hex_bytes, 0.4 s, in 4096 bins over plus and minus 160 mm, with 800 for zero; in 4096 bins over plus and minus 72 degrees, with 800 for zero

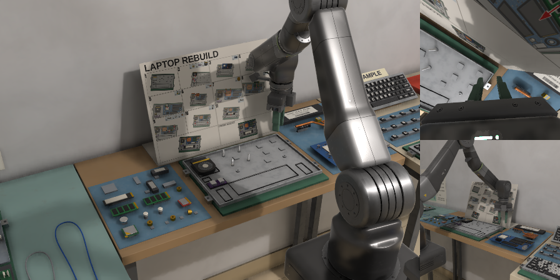R 206 779 1353, 0 100 0, 41 0 91, 30. Base. Camera 835, 0 52 85, 100 1 0

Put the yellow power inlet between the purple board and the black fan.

5DEC267FE7FD7FC9E7BA8800800800
